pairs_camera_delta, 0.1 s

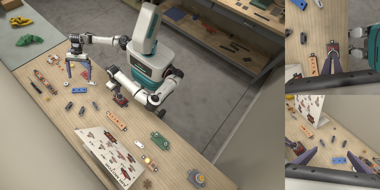R -441 -124 1110, -8 89 44, -100 -9 2, 128. L -184 -20 1172, -4 48 88, 65 -66 38, 9. Base. Camera 1151, 3 -48 -88

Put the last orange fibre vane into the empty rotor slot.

R: position x=+0 y=+0 z=+0 | L: position x=+0 y=+21 z=-21 rotation rx=+0.5 ry=-6.2 rz=-11.3 grip=+5 | base forward=+0 left=+0 turn_left=+0.0
